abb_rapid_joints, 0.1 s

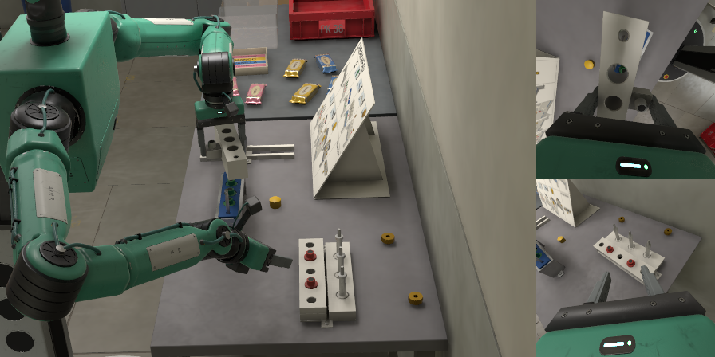R joints 75 78 -104 130 42 -20 -148, 494 -238 159, 56 57 -60, 72 -70 0, 56. L joints 63 49 -72 139 -103 102 9, 367 177 184, -1 1 -100, -98 -22 0, 83. Torso joints 706. Base. Camera 558 -1699 1195, -4 86 -51, 100 2 -5
T_ROB_R: MoveAbsJ [74.8,77.7,-103.8,130.4,41.6,-20.2,-148.4], vmax, fine, tool0;
T_ROB_R: g_MoveTo 55.7;
T_ROB_L: MoveAbsJ [63.2,48.7,-71.9,139.0,-103.4,101.7,8.9], vmax, fine, tool0;
T_ROB_L: g_MoveTo 82.8;
Set_torso [706.1];
Set_base [0.0,0.0,0.0];

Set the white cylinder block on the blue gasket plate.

T_ROB_R: MoveAbsJ [74.9,77.8,-103.8,130.5,41.7,-20.3,-148.5], vmax, fine, tool0;
T_ROB_L: MoveAbsJ [62.9,46.9,-74.5,139.5,-105.9,100.5,0.4], vmax, fine, tool0;
T_ROB_L: g_MoveTo 72.7;
Set_base [-0.1,0.0,0.0];
